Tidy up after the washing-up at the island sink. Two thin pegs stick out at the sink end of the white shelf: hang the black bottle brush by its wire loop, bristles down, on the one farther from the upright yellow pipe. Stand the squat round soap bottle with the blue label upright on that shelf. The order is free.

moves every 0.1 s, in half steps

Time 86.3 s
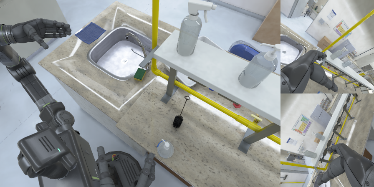C561 R485603268504514599594532491096t515488623i521606624m504606625r487607622l472604602e499639180 L422602366591517461464484408096t515512623i521394624m504394625r487393622l472396602e346663379

R504500499 L504498499r500501500
L512504499i500501500m500501500
L522512497501502502500
L544526494505504504500t500497501i500501501r500502500l500502501
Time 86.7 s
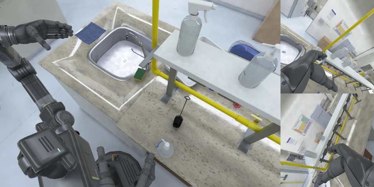C561 R485603268504514599594532491096t515488623i521606624m504606625r487607622l472604602e499639180 L424604366590518461463484408096t515512623i521396624m504395625r487394622l472396602e347663380

L566540493506506505500t500492502i500503501m500503500r500504500l500504502
L584554491507508507500t500496501i500504501m500504500r500504500l500503502
L594562489508510509500t500497501i500506501m500502500r500505500l500503502
L599564488510510508500t500496501i500504500m500502500
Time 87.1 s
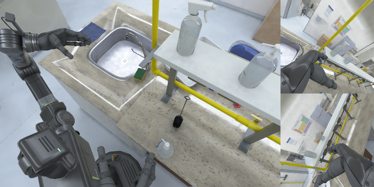C561 R485603268504514599594532491096t515488623i521606624m504606625r487607622l472604602e499639180 L440615364587525457459488410091t515507625i521404627m504398625r488400622l472400605e350666383

L599566488510512508500t500497500i500498499m500504500r500503500l500501500
L597564486510510508500t500497500i500495498m500505500r500503500l500503501
R502498499 L597564486511510509500t500499499i500494498m500505500r500503500
L599564488508510509500t500498499i500501498m500505500r500505500l500502501
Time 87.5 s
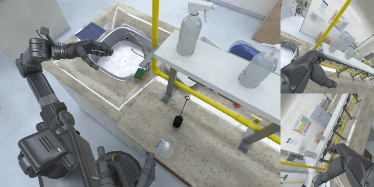C561 R485603268504514599594532491096t515488623i521606624m504606625r487607622l472604602e499639180 L459628361582532453452492412084t515503625i521405627m504403625r488403622l473406607e353664384

L601566489508510509500t500497500m500505500
L600566487510510508500t500496500i500496499m500505500r500505500l500501500
L599564488510510508500t500496500i500494499m500502500r500503500
L599564488510510508500t500492500i500498500m500502500l500502501
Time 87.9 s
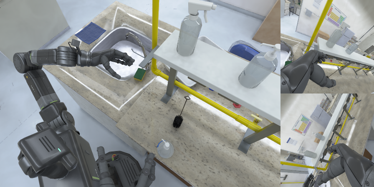C561 R485603268504514599594532491096t515488623i521606624m504606625r487607622l472604602e498639180 L478642358576540449446494416078t515498625i521402626m504408625r488408622l473407608e358654383

L600566490510510508500t500497500i500505499m500505500r500504500l500502501e558434492
L600566487510510508500t500496500i500509499r500505500l500505502e569434491
L601564489510510508500t500497500i500509499m500505500r500505500e581434490
L601564489510508508500t500496500i500509500m500505500r500505500l500505501e590438486
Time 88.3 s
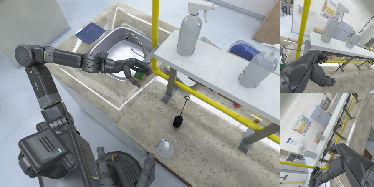C561 R485603268504514599594532491096t515488623i521606624m504606625r487607622l472604602e498639180 L497656355570548447441497420065t515493625i521412625m504413625r488413621l473412609e371641381

L600562490510508508500t500496500m500505500r500504500l500504500e597446486
L601564489510510508500t500496500i500505500m500505500r500505500e607460490
L600562487510510508500t500496500i500505500m500504500l500503499e614488507
L594560489510508508500t500496500i500505500m500504500r500504500l500504500e611518523
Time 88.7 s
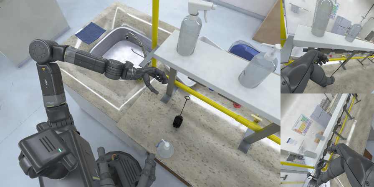C561 R486603268504514599594532491096t515488623i521606624m504606625r487607622l472604602e498639180 L516669352563555445435499424055t515488625i521419625m504419625r488419622l473417609e392634380

L589558492509508506500t500496500m500504500r500503500e605532525
L571544495505506504500t500501500i501500500m499500500r500503500l500502500e583532518
L553532495505504504500t500496500i500503500m500501500e561530514
L528514498t500498500i500501500m500501500e534522511
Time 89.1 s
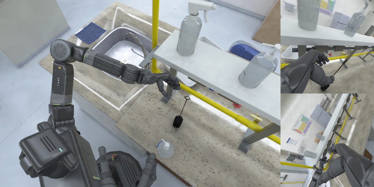C561 R486603268504514599594532491096t515488623i521606624m504606625r487607622l472604602e498639180 L529678351559560445432500427050t515486625i521422626m504421625r488422622l473420609e409640384

L512504499t500497500i500502500
Lt500493499i500504499m500503499
Lt499500500i501500500m500501500
L498498501i500499500
hold
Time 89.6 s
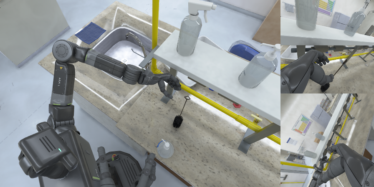C561 R486603268504514599594532491096t515488623i521606624m504606625r487607622l472604602e498639180 L529678351559560446432500426046t515483624i521423625m504423625r488422622l473420609e411641385

Lt500501500m500499500
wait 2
L507506493t500498500i500503500m500503500r500503500l500503500
L517516486500502500500t500495500i500502500m500501500r500506500l500506500
L530530472t500498500m500502500r500502500l500502500
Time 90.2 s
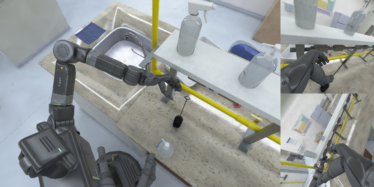C561 R486603268504514599594532491096t515488623i521606624m504606625r487607622l472604602e498639180 L530679350559560446432500427045t515483624i521424625m504423625r488423622l473421609e413641384

L539538466t500493500i500506500m500506500r500505500l500505500
L540538463t500496500i500510500m500511500r500505500l500505500
L536534468t500496500i500510500m500510500
L526526475t500496500i500505500m500505500r500505500l500505500
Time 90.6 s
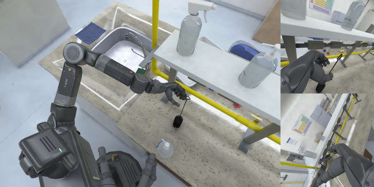C561 R486603268504514599594532491096t515488623i521606624m504606625r487607622l472604602e498639180 L538687342558560445432500427029t515477625i521433625m504433625r488430622l473428609e423643382

L519520482t500496500i500503500m500502500r500505500l500505500
L509510492t500496500i500501500
Li500502500m500501500
Lt500494498i500504499m500502499
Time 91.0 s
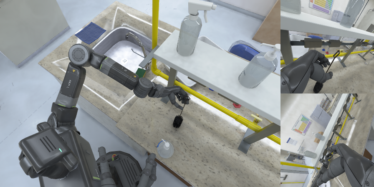C561 R486603268504514599594532491096t515488623i521606624m504606625r487607622l472604602e498639180 L541690340558560445432500427023t515473625i521435625m504435625r488435622l473433609e427645381

Lt500498500i501500500m500501500
Li500499500
L500498500t500498501i500503501m500504501r500505500l500505500
L501498497499500498500t500496500i500504500
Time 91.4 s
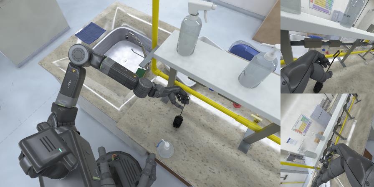C561 R486603268504514599594532491096t515488623i521606624m504606625r487607622l472604602e498639180 L541690340558560445432500427017t515470625i521438626m504438626r488437622l472435609e427645381

Lt500495500i500505500m500505500r500505500l500505500
Lt500495500i500507500m500506500r500505500l500505500
Lt500496500m500506500r500505500l500505500
Lt500495500i500506500m500506500r500505500l500505500
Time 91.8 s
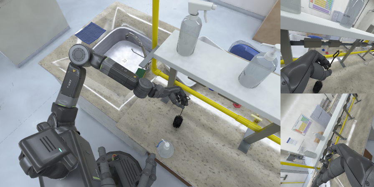C561 R486603268504514599594532491096t515488623i521606624m504606625r487607622l472604602e498639180 L541690339559559445432500427004t515464624i521445626m504444626r488444622l472442609e427645382

Lt500495500i500506499m500506499r500505500l500505500
Lt500495500r500505500l500505500
Lt500498499i500502499m500501499r500506500l500506500
Lt500494497i499503499m500501499r500506500l500506500
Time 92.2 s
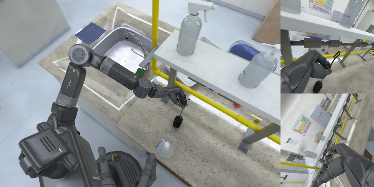C561 R486603268504514599594532491096t515488623i521606624m504606625r487607622l472604602e498639180 L541690340559559445432500427000t515462625i521448625m504447625r488450622l472448609e427645382

L498494501t500492497
L498486501i500504499m500503499
L500474500e495492496
L500464500t501494498e493492497
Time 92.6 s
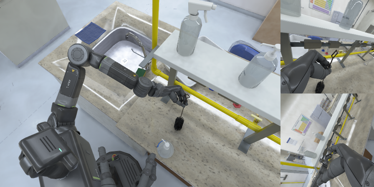C561 R486603268504514599594532491096t515488623i521606624m504606625r487607622l472604602e498639180 L541687339559559445432500427000t515461624i521448626m504447626r488453622l472451609e427644381

L498462501e493492497
L498466501e493490497
L498476501
hold
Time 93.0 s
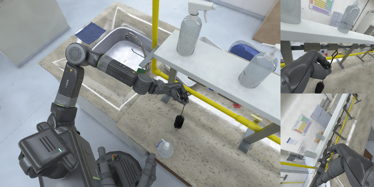C561 R486603268504514599594532491096t515488623i521606624m504606625r487607622l472604602e498639179 L541681340559559445432500427000t515461624i522449626m504447625r488453622l472451609e425642381

hold
L500500500
hold
hold
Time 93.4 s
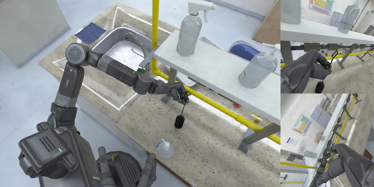C561 R486603268504514599594532491096t515488623i521606624m504606625r487607622l472604602e498639179 L541681340559559445432500427000t515461624i522449626m504447625r488453622l472451609e425642380

hold
L498486501
L497472502
L497450502e488486494
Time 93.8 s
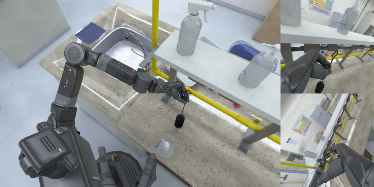C561 R486603268504514599594532491096t515488623i521606624m504606625r487607622l472604602e498639179 L541678340559559445432500427000t515461624i522449626m504447625r488453622l472451609e425641380

L494434502e488486494
L494412502e485486493
L492396503e487484492
L489388505502498499500e490486492
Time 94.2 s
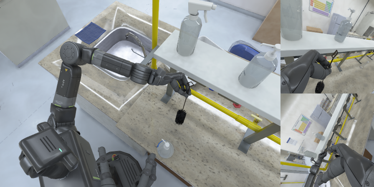C561 R486603268504514599594532491096t515488623i521606624m504606625r487607622l472604602e498639180 L540660340559559445432500427000t515461624i522449626m504447625r488453622l472451609e422638379

L481386508502496499500e491488494
L464394518500490500500e475484495
L442408528500484500500
L420434538500476500500
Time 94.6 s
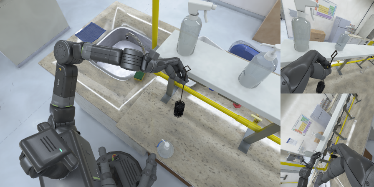C561 R486603268504514599594532491096t515488623i521606624m504606625r487607622l472604602e498639180 L532641344563560450438501422000t515461624i522449626m504447625r488453622l472451609e417635378

L405458546501470502500
L397480551501468502500
L397492551501466502500e414502513
L397498551501466502500e418510515
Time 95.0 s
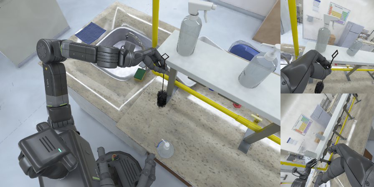C561 R485603268504514599594532491096t515488623i521606624m504606625r487607622l472604602e498639180 L512637355572560466457501410000t515461624i522449626m504447625r488453622l472451609e400632379

L397500551501466502500
L397502551501466502500
L397502551501466502500
L400502552499466503500
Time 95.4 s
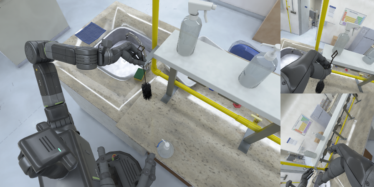C561 R486603268504514599594532491096t515488623i521606624m504606625r487607622l472604602e499639179 L491637366578560484479501402000t515461624i522449626m504447625r488453622l472451609e384636381

L402504555499466503500
L407512559501466502500e447538512
L412524566501464502500e454546517
L426538573501466502500e461552522
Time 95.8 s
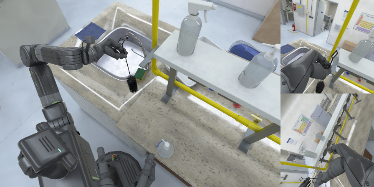C561 R485603268504514599594532491096t515488623i521606624m504606625r487607622l472604602e498639180 L472640378579561503502501400000t515461624i522449626m504447625r488453622l472451609e373643384

L440550578501470502500i499504498e467558523
L459564582499474503500e477564526
L476574582499478503500e485568527
L490580580501480502500e491566526
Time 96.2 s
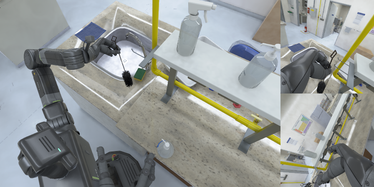C561 R485603268504514599594532491096t515488623i521606624m504606625r487607622l472604602e498639180 L464653395577561516519501402000t515461624i521449625m504448625r488453622l472451609e367656389

L499584576501482502500e493566525
L510588568501486502500
L522588557501490502500t500495499i500503499
L531578542500492500500t500496499i500502499
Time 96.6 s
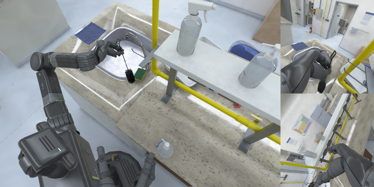C561 R485603268504514599594532491096t515488623i521606624m504606625r487607622l472604602e498639180 L466670408575562523528502404000t515461624i521449625m504448625r488453622l472451609e367668393

L534566528
L527546515t500495498
L520530508
L512514504i499503499
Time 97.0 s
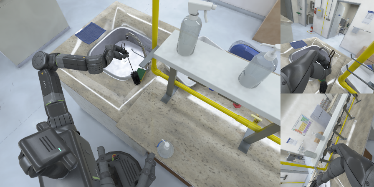C561 R485603268504514599594532491096t515488623i521606624m504606625r487607622l472604602e498639180 L471679412575562524529502404000t515461624i521449625m504448625r488453622l472451609e369669394

hold
hold
hold
hold
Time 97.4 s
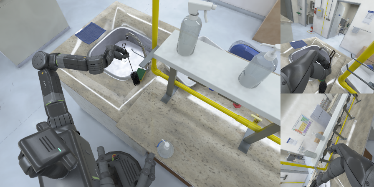C561 R485603268504514599594532491096t515488623i521606624m504606625r487607622l472604602e498639180 L471680412575562524529502404000t515461624i520449625m504448625r488453622l472451609e369669394

L503498498
L505496497
Lt500496499i500502500
hold
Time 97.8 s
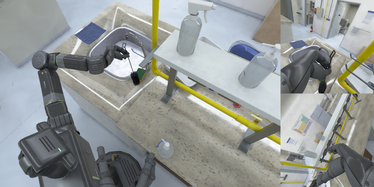C561 R485603268504514599594532491096t515488623i521606624m504606625r487607622l472604602e498639180 L472679411575562524529502404000t515461624i521448625m504448625r488453622l472451609e369668394

hold
Li500503499m500501499
hold
L508500497
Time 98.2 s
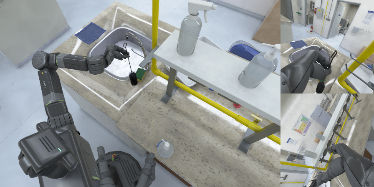C561 R485603268504514599594532491096t515488623i521606624m504606625r487607622l472604602e498639180 L472679411575562524529502404000t515462624i521449626m504448625r488453622l472451609e369668394

L518500490
L527502486
L532500483
L532502483
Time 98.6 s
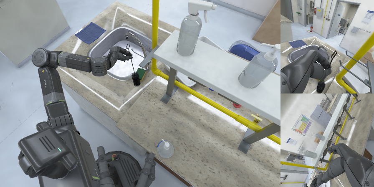C561 R485603268504514599594532491096t515488623i521606624m504606625r487607622l472604602e498639180 L476680409575562524529502404000t515462624i521449625m504447625r488453622l472451609e373662393

L529502482
L523506484
L520506486
L516510489
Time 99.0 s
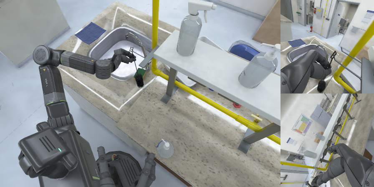C561 R485603268504514599594532491096t515488623i521606624m504606625r487607622l472604602e498639180 L480681406575562524529502404000t515462624i521449625m504447625r488453622l472451609e378657393

L516512489
L516514489
L520512486
L520510484
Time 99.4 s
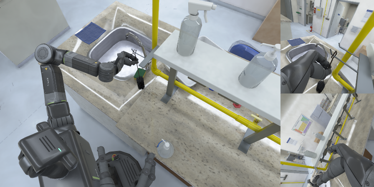C561 R485603268504514599594532491096t515488623i521606624m504606625r487607622l472604602e498639180 L484684403575562524529502404000t515462624i521449625m504447625r488453622l472451609e382654392

L520506484
L518508488
L513510491
L508510494
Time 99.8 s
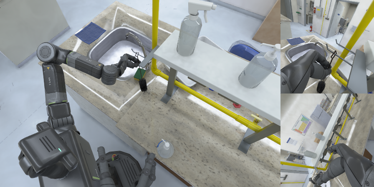C561 R486603268504514599594532491096t515488623i521606624m504606625r487607622l472604602e498639180 L487686401575562524529502404000t515462624i521449625m504447625r488453622l472451609e386652392

hold
hold
hold
hold
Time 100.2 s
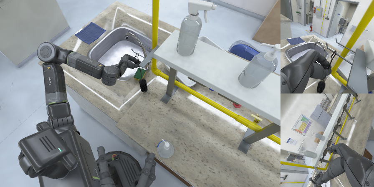C561 R485603268504514599594532491096t515488623i521606624m504606625r487607622l472604602e498639180 L487686401575562524529502404000t515462624i521449625m504447625r488453622l472451609e386651392

hold
L500500500
hold
hold
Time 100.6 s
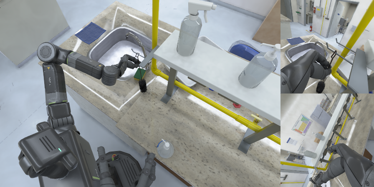C561 R486603268504514599594532491096t515488623i521606624m504606625r487607622l472604602e498639180 L487686401575562524529502404000t515462624i521449625m504447625r488453622l472451609e386652392

hold
Rt500499500i500502500
Rt500493497i500508496m500504498r500502499
Rt500485492i500515492m500513493r500509495l500505497
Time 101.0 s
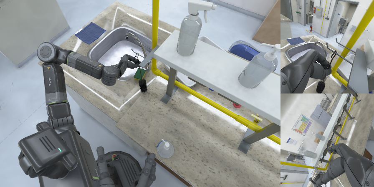C561 R486603268504514599594532491096t515485622i521608623m504608624r487608621l472604602e498639180 L487686401575562524529502404000t515462624i521449625m504447625r488453622l472451609e386652392

Rt501480487i500520487m500516489r500517489l499509494
Rt499483487i500519485m500516488r500518487l498516486
Rt499489490i500512488m500511491l498516484
Rt500494494m500509493r500508493 Lt499495499i500503499m500501500
